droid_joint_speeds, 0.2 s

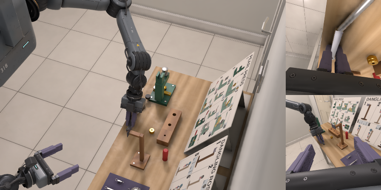R joints -44 73 21 127 -16 26 -125, 410 -244 1057, 49 85 -21, 86 -50 0, 94. L joints 67 42 -94 92 -52 -3 48, 472 131 817, 2 -41 -91, 100 6 0, 13. Torso joints 447. Base. Camera 886 -755 2114, -25 61 -75, 93 37 0

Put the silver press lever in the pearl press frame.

[0.01, 0.01, 0.00, 0.00, 0.00, 0.00, 0.01, 0.00, 0.18, 0.05, -0.09, 0.13, -0.03, 0.06, 0.14, 0.99, -0.003, 0.000, 0.000, 0.00]
